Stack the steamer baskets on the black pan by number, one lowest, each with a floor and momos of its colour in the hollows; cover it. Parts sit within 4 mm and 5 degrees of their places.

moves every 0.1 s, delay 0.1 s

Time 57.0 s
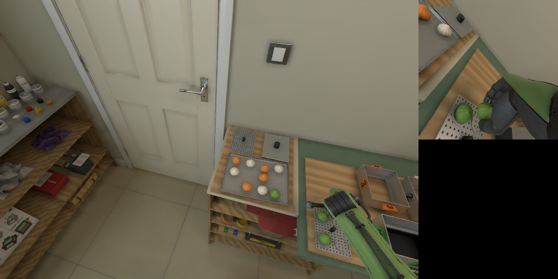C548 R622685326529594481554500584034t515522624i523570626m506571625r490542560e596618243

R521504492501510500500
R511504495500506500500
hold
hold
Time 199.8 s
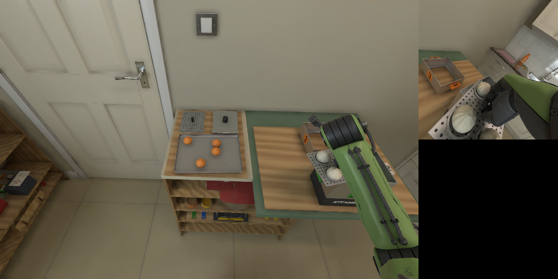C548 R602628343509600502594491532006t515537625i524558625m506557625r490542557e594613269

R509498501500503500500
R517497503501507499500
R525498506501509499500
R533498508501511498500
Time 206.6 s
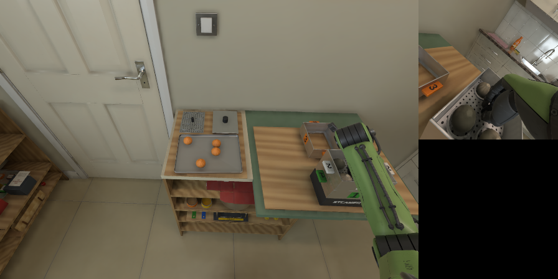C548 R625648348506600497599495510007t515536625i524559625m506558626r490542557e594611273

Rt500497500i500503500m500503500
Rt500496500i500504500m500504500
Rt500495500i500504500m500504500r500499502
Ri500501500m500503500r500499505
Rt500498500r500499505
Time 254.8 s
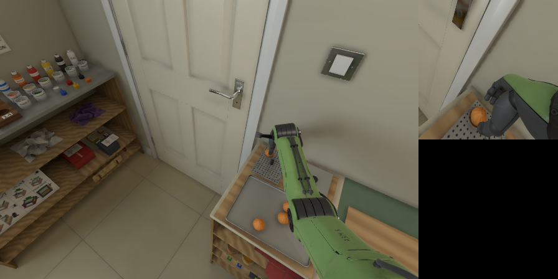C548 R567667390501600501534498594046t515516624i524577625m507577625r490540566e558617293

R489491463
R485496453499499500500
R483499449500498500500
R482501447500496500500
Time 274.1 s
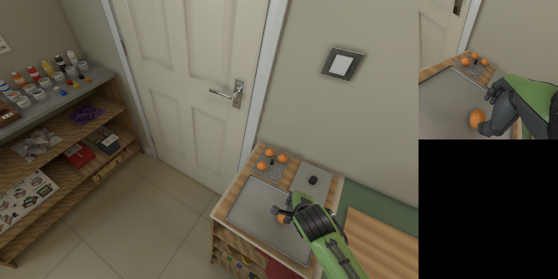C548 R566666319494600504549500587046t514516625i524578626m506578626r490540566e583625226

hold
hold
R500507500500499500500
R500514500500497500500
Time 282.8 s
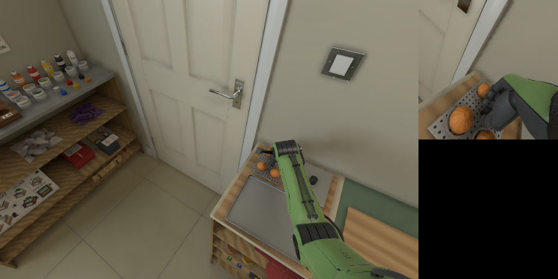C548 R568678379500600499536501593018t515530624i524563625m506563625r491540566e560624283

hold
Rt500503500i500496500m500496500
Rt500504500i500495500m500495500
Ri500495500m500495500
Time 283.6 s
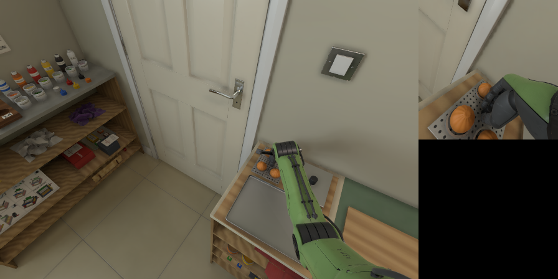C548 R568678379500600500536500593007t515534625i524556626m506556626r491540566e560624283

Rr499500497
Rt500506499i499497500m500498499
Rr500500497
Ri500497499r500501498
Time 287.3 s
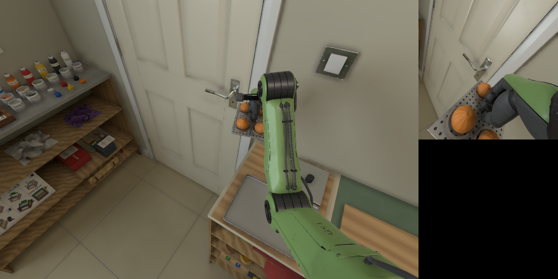C548 R538614380501600505508495600006t515535624i524556626m507556625r490543557e545614299

R501499499 B502500461
B502500455
R501499499 B503500450
B503500444
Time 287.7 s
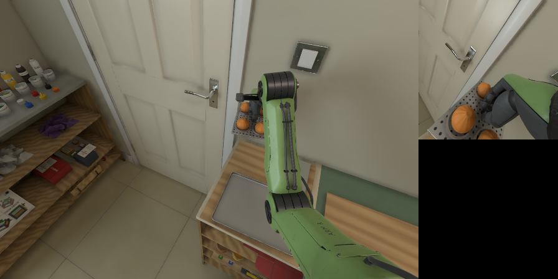C548 R538614380501600505508495600006t515535624i524556626m507556625r490543557e547615298

B504500439
B504500435
B504500430
B504500425
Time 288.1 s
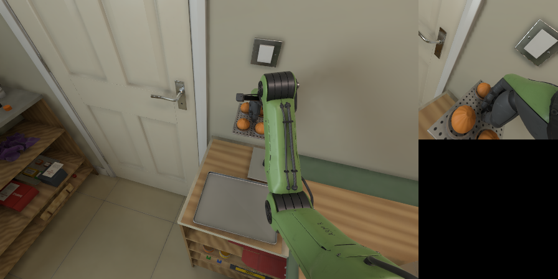C548 R538614380501600505508495600006t515535624i524556626m507556625r490543557e548615298

R501499499 B505500421
B505500418
R501499500500500500500 B505500415
B505500414
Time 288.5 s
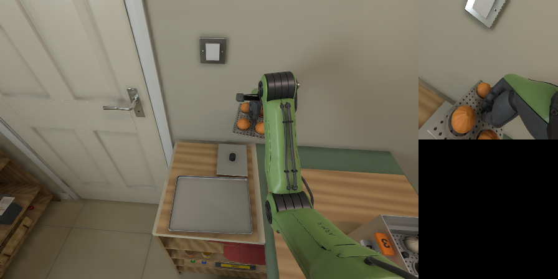C548 R538614380501600505509495600006t515535624i524556626m507556625r490543557e548615297

B505500412
R500499499 B505500410
B506500409
B506500410
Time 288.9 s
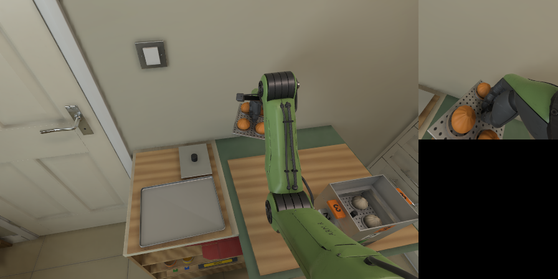C548 R538614380501600505509495599006t515535624i524556626m507556625r490543557e546615299

B505500410
B505500410
B505500412
B505500414
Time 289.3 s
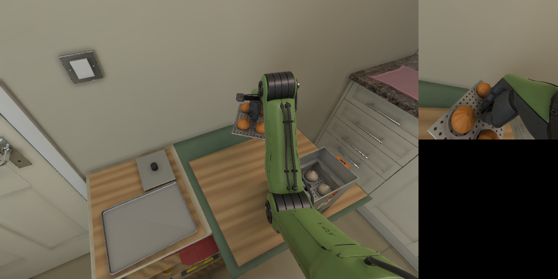C548 R538614380501600505509495599006t515535624i524556626m507556625r490543557e548615298

B505501417
B505501419
B505501423
B505501426
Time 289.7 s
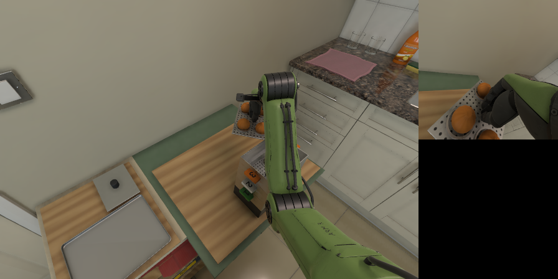C548 R538614380501600505509495600006t515535624i524556626m507556625r490543557e546615299

B505501431
B504501435
R499499500 B504501440
B503501446
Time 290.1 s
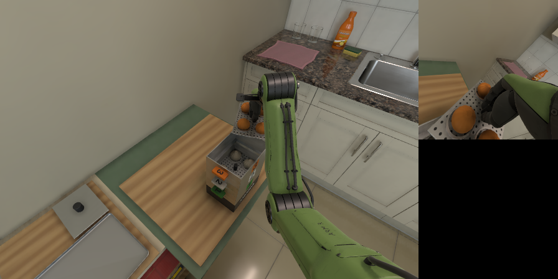C548 R538614380501600505509495600006t515535624i524556626m507556625r490543557e547615298

B503501452
B503501458
B503501465
R499499500 B502501471
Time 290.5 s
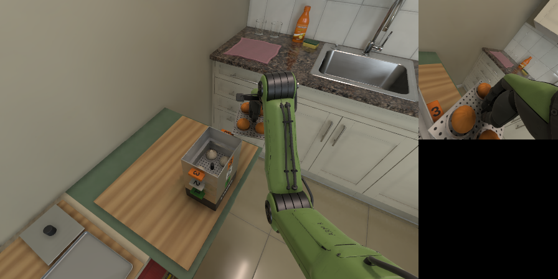C548 R538614380501600505508495600006t515535624i524556626m507556625r490543557e546615299

B502501478
B502501485
R499499500 B501501491
Rt502507498 B498501498
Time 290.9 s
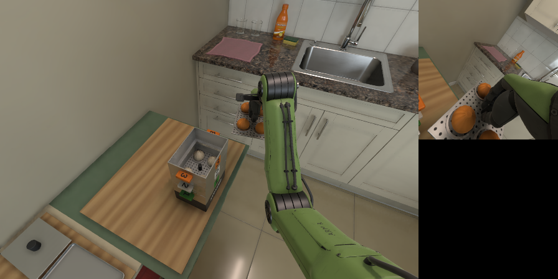C548 R538614380501600505508495600006t515535624i524556626m507556625r490543557e546615299

B489501506
B475501515
B460500527
R499496494 B449499538
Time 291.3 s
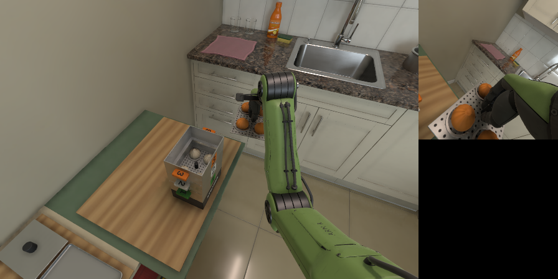C548 R538615380501600505508495600006t516535624i524556626m507556625r490543557e545614295

B442498541
R498498499 B439497541
B441496540
B448496534
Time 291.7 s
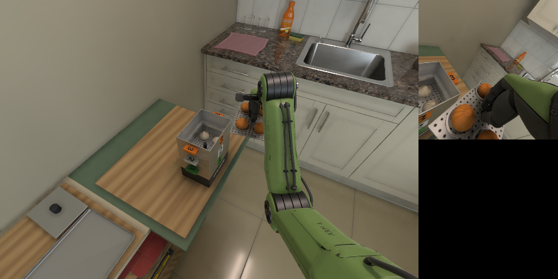C548 R537614380501600505508495600006t516535624i524556626m507556625r490543557e545614297

B459497526
R500500502500500500500 B473497517
R501502503 B488497511
B498497511
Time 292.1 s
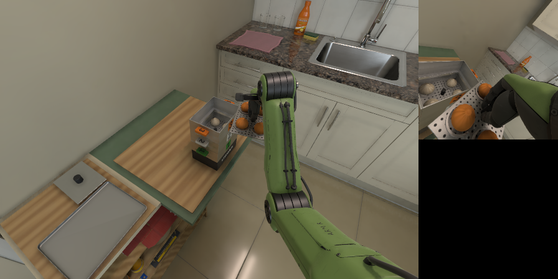C547 R537614381501600506508494599006t516535624i524556626m507556625r490543557e545615300

B502497518
R499500501t500507497 B501497533
B500497547
R498497498 B500498559
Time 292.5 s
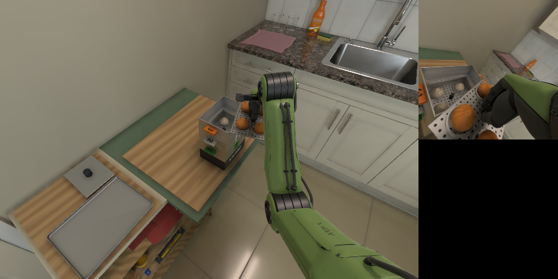C548 R537614380500600505508495600006t515535624i524556626m507556625r490543557e543615299

R498498500 B500498568
B500498574
B500498576
B501498574
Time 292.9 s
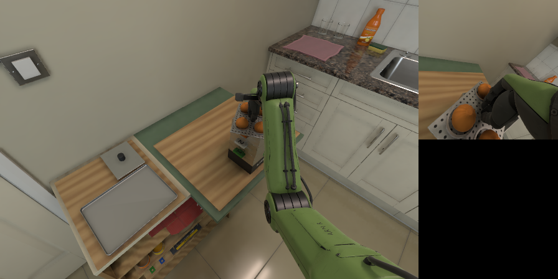C548 R537614380500600505508495600006t515535624i524556626m507556625r490543557e545614299

B501498570
B500498563
B500498554
B501498540
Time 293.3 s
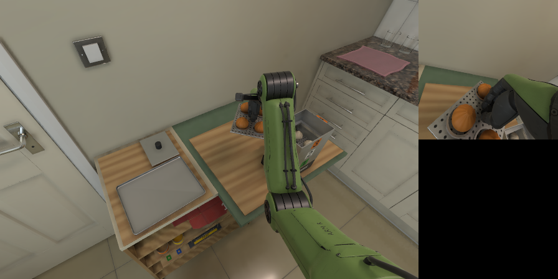C548 R537614380501600505508495600006t515535624i524556626m507556625r490543557e544614299

B501498526
R501499499 B501497512
hold
R501499499
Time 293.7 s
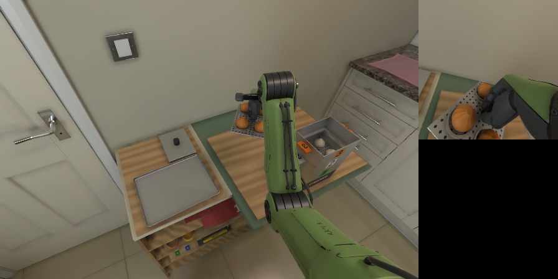C548 R538614380501600505508495600006t515535624i524556626m507556625r490543557e545614299

hold
hold
R503498499500501500500 B500500500
R508497498500503500500
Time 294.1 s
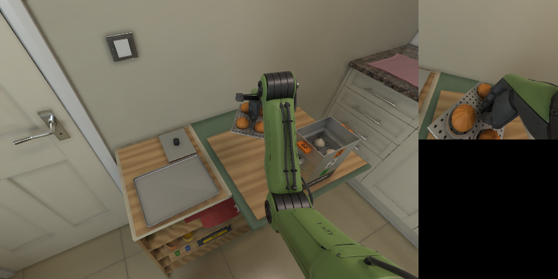C548 R538614380501600505509495599006t515535624i524556626m507556625r490543557e546614299

R516496497501506500500
R524495496502509500500
R533495494502513501500
R540495493502516501500
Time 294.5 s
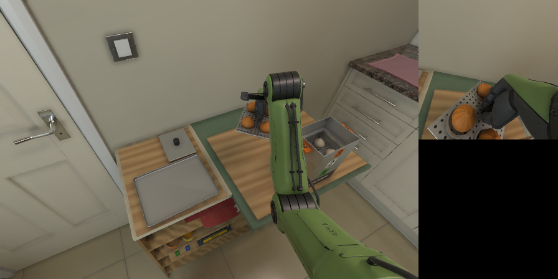C548 R547612379501600507522493597006t515535624i524556626m507556625r490543557e552615298

R545496492502518500500
R548497492502518500500
R549499491502519500500
R549499491502519500500
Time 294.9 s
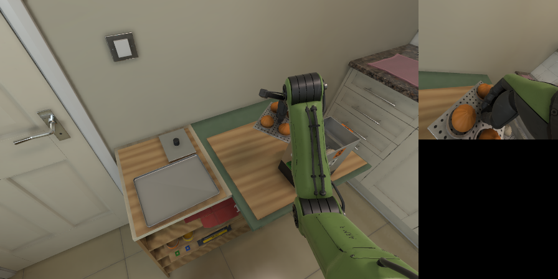C548 R564612376502600509543491590006t515535624i524556626m507556625r490543557e566614294

R549500491502519499500
R549500491502518499500
R547501492502518499500
R544501492502516499500
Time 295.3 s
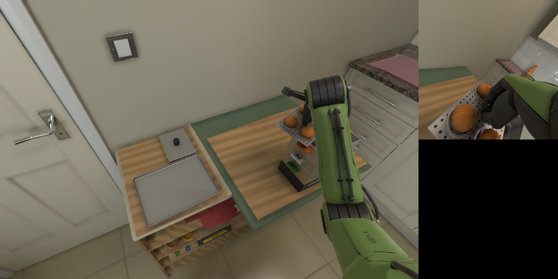C548 R585612373506599511566488574006t515535624i524556626m507556625r490543557e579611290

R537502493502513499500
R529503494502510499500
R518504496501507499500
R509504497
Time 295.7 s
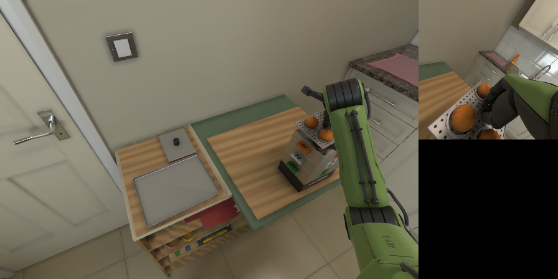C548 R599613370509599513578485561006t515535624i524556626m507556625r490543557e586608286

R503502499
hold
hold
hold
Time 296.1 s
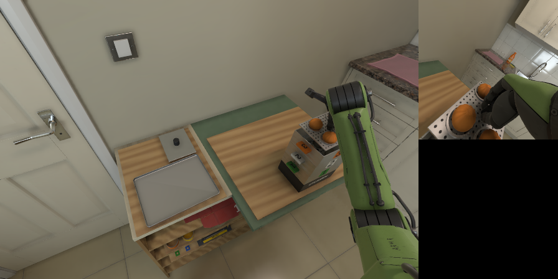C548 R600615370509599512579485560006t515535624i524556626m507556625r490543557e587609286

hold
hold
R499498499
hold
hold
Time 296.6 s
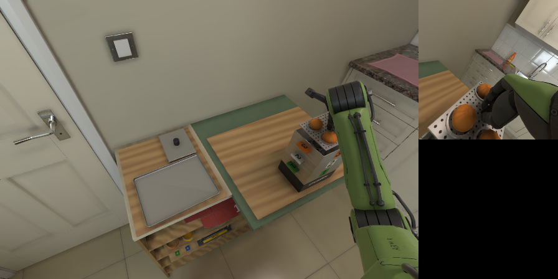C548 R600614370509599512579485560006t515535624i524556626m507556625r490543557e587609286

R499499500t500506499i499495498m499497499
hold
B499500501
B492500511
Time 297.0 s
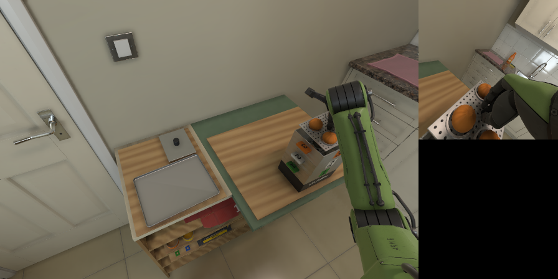C548 R600614370509599512579485560006t515534624i524555625m506556625r490543557e587608286

B481500526
B473499536
R498496496 B475499531
B486500515
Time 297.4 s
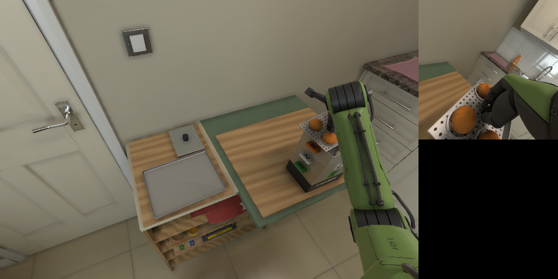C548 R600614370509599512579485560006t515535624i524555625m506556625r490543557e586609285

R501501501
hold
R500502504
hold
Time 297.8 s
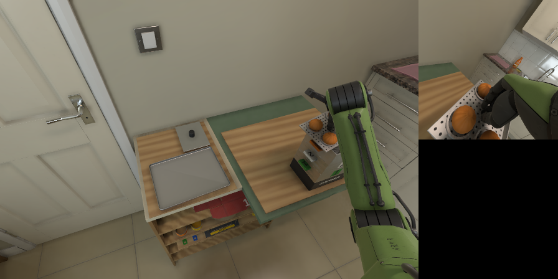C548 R600615369509599512579485560006t514535624i524555625m506556625r490543557e586608285

hold
hold
hold
hold
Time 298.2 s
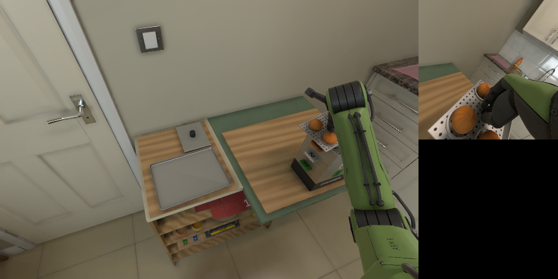C548 R600614370509599512579485560006t515535624i524555625m506556625r490543557e587609286

hold
hold
R500495499499501500500
R502492500498502501500t501507498i499496499
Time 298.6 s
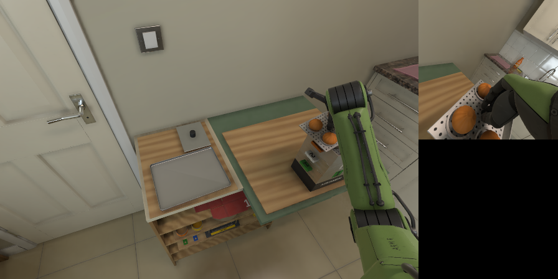C548 R600614370509599512579486560006t514535624i524555625m506556625r490543557e587608286

R507491500496503501500
R512492498495504500500
R514495497494504500500
R514498497494504501500
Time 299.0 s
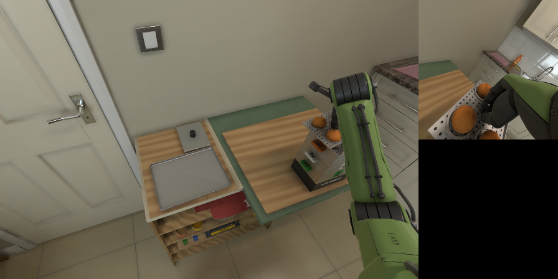C548 R604611369509599506581490557006t515535624i524556626m506556626r490543557e587605290

R513500498494504501500
R513501498495504501500
R514503497494504501500
R515504497493504502500
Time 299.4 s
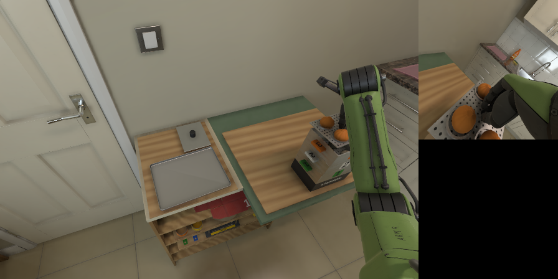C548 R609612368507600497585496553006t515535624i524556626m506556626r490543557e588601292

R511504498495503502500
R506504499497502501500
hold
hold
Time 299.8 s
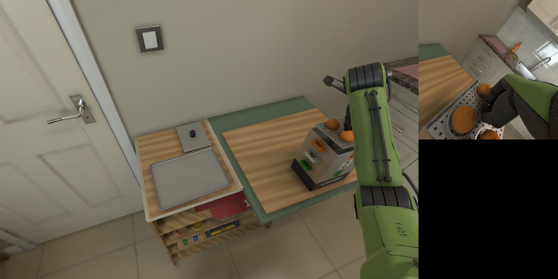C548 R613614367504599490587502550006t515535624i524556626m506556626r490543557e588600294

hold
R499503499
R499507500
R499508500501500499500
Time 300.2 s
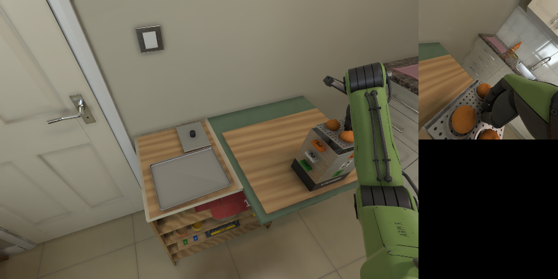C548 R613615367504599490587501550006t515535624i524556626m506556626r490543557e588600293

R499507500
R500505499501500499500
R500503500
R501501502
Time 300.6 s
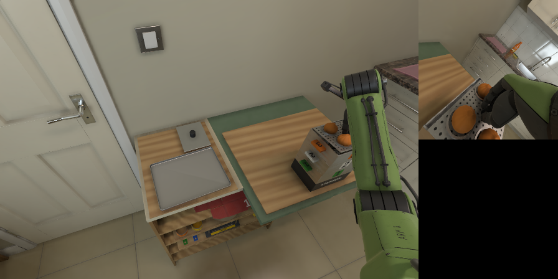C548 R613618367505600492587500550006t515535624i524556626m506556626r490543557e588602292

R501500503500500501500
R501499504
R501498503
R500498502
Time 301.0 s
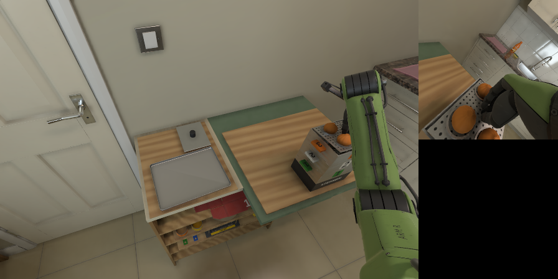C548 R614618368504600492587501550006t515535624i524556626m506556626r490543557e588601293

R500499501
R500504500
R499508499
R499510499
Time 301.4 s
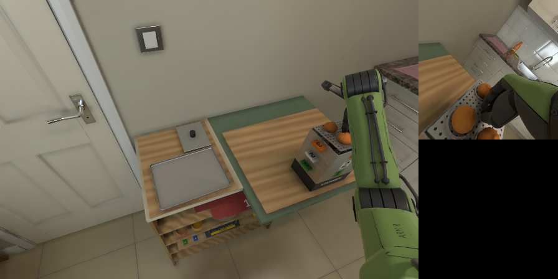C548 R614620369504600492587501550006t515535624i524556626m506556626r490543557e588602292

R499509500
hold
hold
R500499499
